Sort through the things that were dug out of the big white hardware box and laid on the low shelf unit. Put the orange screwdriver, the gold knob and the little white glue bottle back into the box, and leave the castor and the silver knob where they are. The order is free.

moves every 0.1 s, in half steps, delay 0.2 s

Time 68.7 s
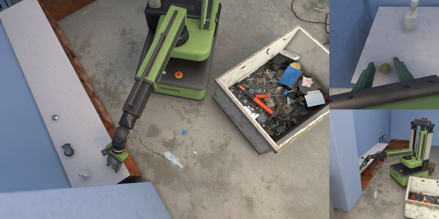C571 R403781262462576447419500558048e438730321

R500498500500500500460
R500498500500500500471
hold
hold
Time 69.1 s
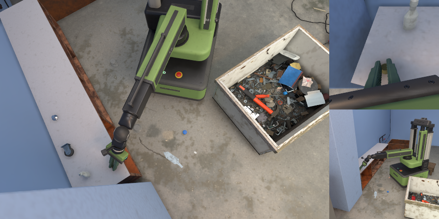C571 R403781262462576447419500558012e438730321

R500498500498500501500
R503492501495500504500
R504484503492500506500
R511472504485500511500
R522460505480500514500
R547452507477498517500
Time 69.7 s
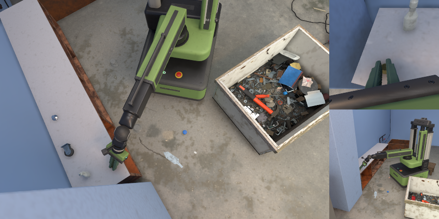C571 R403779263461574445419500558012e439730323

R575450509477496517500
R609460511482494513500
R636470512486494509500
R659484514491492504500
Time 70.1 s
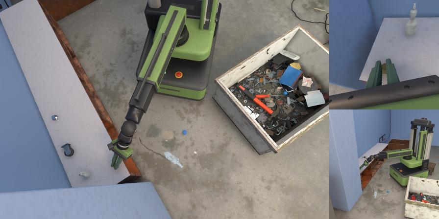C571 R413772264455562436418500557012e451730331

R672492519496492502500
R679498524500490500500
R680502526500488500500
R678504523502484499500
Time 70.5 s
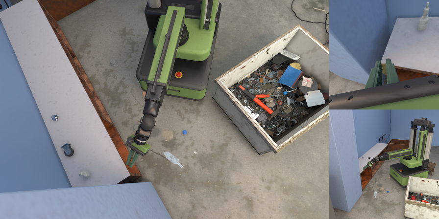C571 R439769267456559432416500554012e473730337

R679506516501480497500
R681506506503474496500
R684508498503470496500
R687510494505466497500
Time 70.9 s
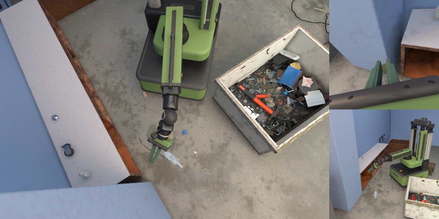C571 R467770270463559429411500546012e492730343

R689510493505464497500
R691510497505462497500
R691510503505462497500
R690510510505460497500
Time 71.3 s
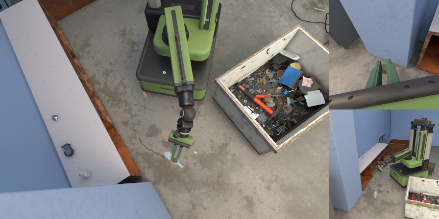C571 R497771270477561424404500529012e509730345

R690510519505460497500
R689510527505460497500
R689510535506460499500
R686510543506460499500
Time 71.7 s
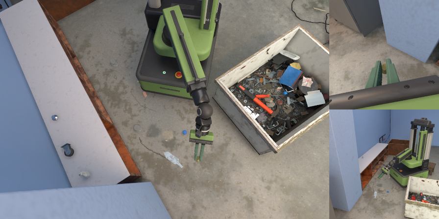C571 R523772272491563423401500511012e524730348

R685508551504460500500
R682508559504462500500
R679508567504462500500
R676510574506462499500
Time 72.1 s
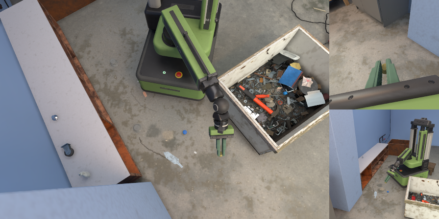C571 R552773279507565424400499490012e540730353

R673510582506460499500
R668510591506460499500
R665508597504460500500
R661508604504460500500
